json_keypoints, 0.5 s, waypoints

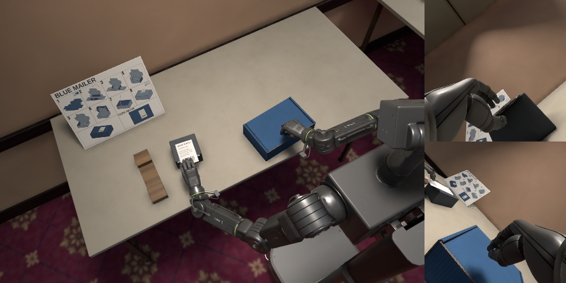R 470 0 902, 44 14 -89, 85 26 46, 0, tips 12 36 103, 19 42 105, 3 41 105, -10 43 102, -23 44 92. L 564 393 838, 91 -13 -40, -40 6 -91, 24, tips 13 -21 104, 17 -58 105, 3 -58 105, -11 -59 102, -24 -60 92. Base. Camera -85 491 2112, 48 -15 -87, -45 -89 -9
{"right": {"points": [417.1, -16.7, 1008.5, 461.4, -3.0, 897.4, 478.3, 2.3, 906.6], "thumb": [11.8, 35.8, 103.1], "index": [18.5, 42.3, 105.3], "middle": [2.9, 41.1, 105.2], "ring": [-10.0, 42.6, 102.0], "little": [-23.3, 44.1, 91.5]}, "left": {"points": [455.1, 408.6, 886.0, 554.9, 394.3, 817.3, 572.6, 391.7, 857.8], "thumb": [12.6, -20.9, 104.5], "index": [17.4, -58.1, 105.1], "middle": [3.0, -57.6, 104.7], "ring": [-10.8, -58.6, 102.4], "little": [-23.5, -59.7, 92.1]}, "base": [0.0, 0.0, 0.000]}

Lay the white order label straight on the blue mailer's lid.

{"right": {"points": [416.5, -16.7, 1007.9, 461.6, -2.5, 897.1, 478.5, 2.7, 906.5], "thumb": [12.5, 37.2, 102.6], "index": [17.6, 40.6, 104.9], "middle": [3.0, 40.8, 105.1], "little": [-23.2, 44.7, 91.5]}, "left": {"points": [465.0, 407.3, 886.3, 565.0, 393.0, 818.2, 582.0, 390.6, 856.7], "thumb": [12.6, -23.4, 104.5], "index": [17.4, -56.1, 105.1], "middle": [3.0, -55.6, 104.7], "ring": [-10.8, -55.6, 102.4], "little": [-23.5, -56.7, 92.1]}, "base": [0.0, -0.7, 0.000]}
